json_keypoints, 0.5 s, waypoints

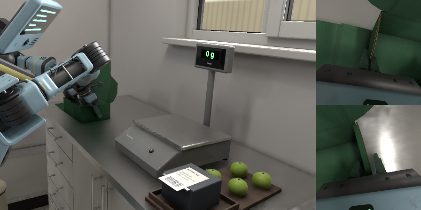R 535 3 33, 42 -17 -89, -17 -98 10, 30. L 559 236 23, 40 -5 -91, -13 -99 0, 3. Base. Camera -226 -1211 464, 67 70 -25, 73 -68 5
{"right": {"points": [483.7, 22.4, 140.0, 538.9, 27.0, 30.6, 530.5, -22.0, 35.7]}, "left": {"points": [510.5, 241.9, 132.6, 557.4, 224.5, 22.9, 560.3, 246.9, 22.9]}, "base": [0.0, 0.0, 0.000]}

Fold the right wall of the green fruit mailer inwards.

{"right": {"points": [482.3, 13.9, 140.7, 524.9, 33.5, 27.5, 519.3, -16.1, 27.8]}, "left": {"points": [510.3, 243.2, 124.7, 557.1, 226.6, 15.0, 559.8, 246.4, 15.0]}, "base": [0.1, 0.0, 0.000]}
